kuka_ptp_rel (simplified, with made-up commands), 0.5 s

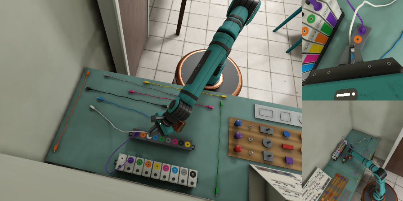R joints -2 8 104 -29 38 -132, 837 -41 83, 54 -28 -79, -46 -89 0, 12. Camera 1043 87 1002, -35 -23 -91, -59 81 2

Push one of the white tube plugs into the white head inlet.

GRIP(0.0)
